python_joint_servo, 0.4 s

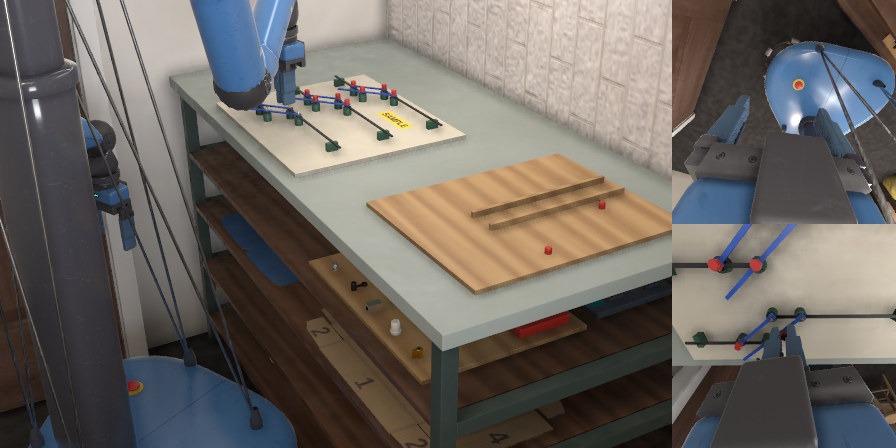R joints -28 19 93 0 -112 44, 486 3 845, 0 -1 -100, -27 -96 1, 10. L joints 0 -37 99 0 -61 0, 150 216 596, 0 0 -100, 0 -100 0, 94. Torso joints 651. Base. Camera -894 -1244 1508, 69 56 -46, 62 -79 -4
right.servo_j([-0.497, 0.331, 1.625, -0.007, -1.956, 0.764])
right.gripper.move(0.010)
left.servo_j([0.003, -0.653, 1.725, -0.001, -1.073, -0.003])
left.gripper.move(0.094)
torso.move(0.651)
base.move(0.000, 0.000, 0.000)

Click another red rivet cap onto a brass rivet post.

right.servo_j([-0.584, 0.356, 1.589, -0.002, -1.943, 0.853])
right.gripper.move(0.000)
